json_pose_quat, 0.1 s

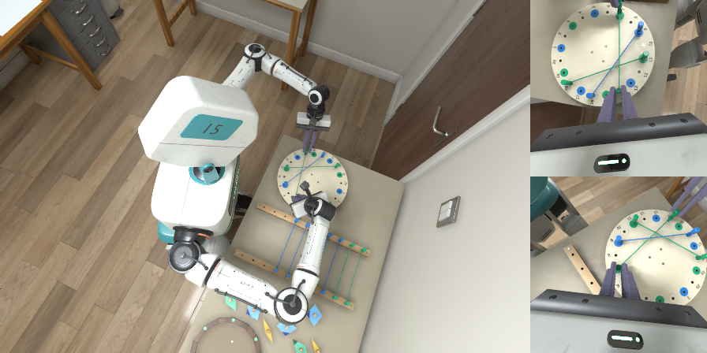R 373 55 66, -23 41 -88, 86 50 0, 12. L 401 278 67, 2 -39 -92, -100 0 -2, 12. Base. Camera 235 -307 1184, 0 36 -93, 99 11 5
{"right": {"position": [0.373, 0.055, 0.066], "rotation": [0.209, -0.483, -0.841, -0.123], "gripper": 0.012}, "left": {"position": [0.401, 0.278, 0.067], "rotation": [0.133, 0.690, -0.696, 0.149], "gripper": 0.012}, "base": [0.000, 0.000, 0.000]}

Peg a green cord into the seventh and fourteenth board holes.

{"right": {"position": [0.374, 0.055, 0.055], "rotation": [0.208, -0.485, -0.841, -0.118], "gripper": 0.000}, "left": {"position": [0.402, 0.279, 0.056], "rotation": [0.132, 0.690, -0.696, 0.151], "gripper": 0.000}}
